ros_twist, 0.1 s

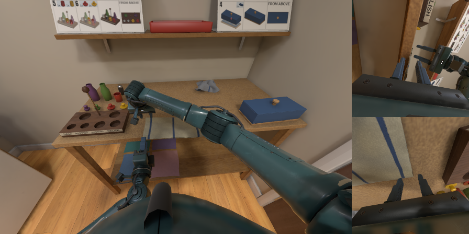R 585 99 81, 43 1 -90, 1 100 1, 39. L 445 101 43, 100 3 0, 0 -1 100, 29. Base. Head -6 41. Camera 113 -8 476, 75 -7 -66, -10 -100 0

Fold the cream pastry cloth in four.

right_twist: {linear: {x: 0.000, y: 0.000, z: 0.000}, angular: {x: 0.00, y: 0.00, z: 0.00}}
right_gripper: {position: 0.039}
left_twist: {linear: {x: 0.030, y: 0.002, z: 0.000}, angular: {x: 0.00, y: 0.00, z: 0.00}}
left_gripper: {position: 0.026}
cmd_vel: {linear: {x: 0.000, y: 0.000}, angular: {z: 0.00}}
head: {pan: 0.00, tilt: 0.00}
